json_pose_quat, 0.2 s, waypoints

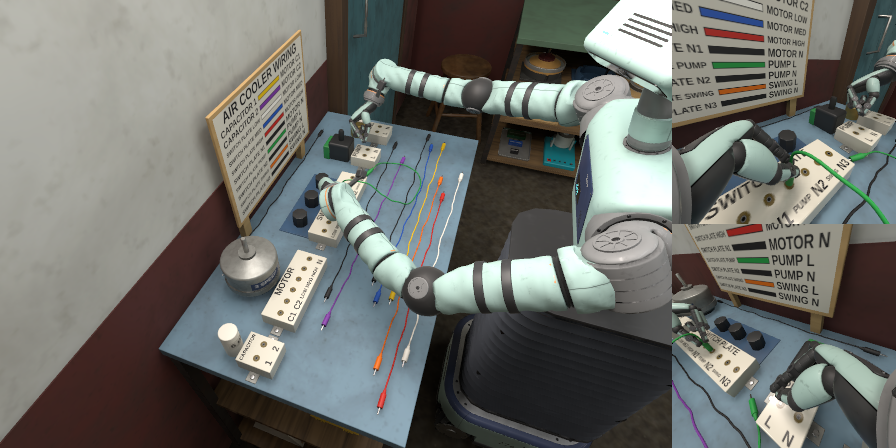R 652 -271 850, -42 63 -65, 90 25 -35, 0, tips 8 39 102, 17 39 104, 6 36 57. L 648 -56 837, -21 -69 -69, -96 29 0, 0, tips 13 -32 105, 13 -46 106, 5 -37 55. Base. Camera 362 707 1581, 25 -63 -74, -94 -35 -2
{"right": {"position": [0.652, -0.271, 0.850], "rotation": [0.403, -0.605, -0.679, -0.102], "gripper": 0.000, "thumb": [0.008, 0.039, 0.102], "index": [0.017, 0.039, 0.104], "middle": [0.006, 0.036, 0.057]}, "left": {"position": [0.648, -0.056, 0.837], "rotation": [0.316, 0.548, -0.738, 0.236], "gripper": 0.000, "thumb": [0.013, -0.032, 0.105], "index": [0.013, -0.046, 0.106], "middle": [0.005, -0.037, 0.055]}, "base": [0.000, 0.000, 0.000]}

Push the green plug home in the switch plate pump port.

{"right": {"position": [0.652, -0.271, 0.849], "rotation": [0.404, -0.605, -0.678, -0.102], "thumb": [0.010, 0.038, 0.102], "index": [0.018, 0.040, 0.105], "middle": [0.006, 0.036, 0.058]}, "left": {"position": [0.647, -0.056, 0.824], "rotation": [0.316, 0.549, -0.737, 0.234], "thumb": [0.014, -0.047, 0.100], "index": [0.016, -0.032, 0.101], "middle": [0.005, -0.037, 0.054]}}
